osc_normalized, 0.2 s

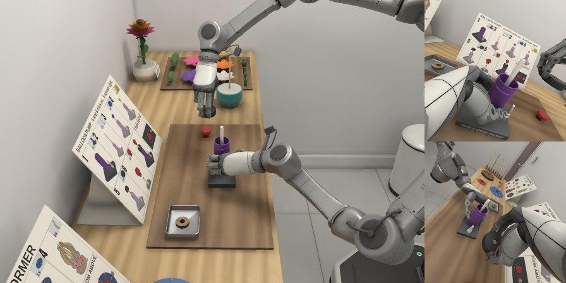R 757 -109 183, 2 0 -100, 13 99 0, 49, tips 13 18 134, 26 82 135, 7 84 136, -11 45 62. L 701 9 81, 43 -75 -50, -87 -49 -1, 39, tips 14 -22 134, 25 -77 135, 7 -79 135, -11 -77 131. Base. Camera 569 1084 906, 12 -81 -58, -99 -14 -2

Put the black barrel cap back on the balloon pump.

[-0.049, 0.097, 0.212, -0.004, -0.005, 0.324, 0.35, 0.000, 0.000, 0.000, 0.000, 0.000, 0.000, 0.001, 0.006, 0.004, 0.000, 0.003, -0.006, 0.000, 0.000, 0.000, 0.000, 0.000, 0.000, 0.52, 0.000, 0.000, 0.000, 0.000, 0.000, 0.000, 0.000, 0.000, 0.000, 0.000, 0.000, 0.000, 0.000, 0.000, 0.000]
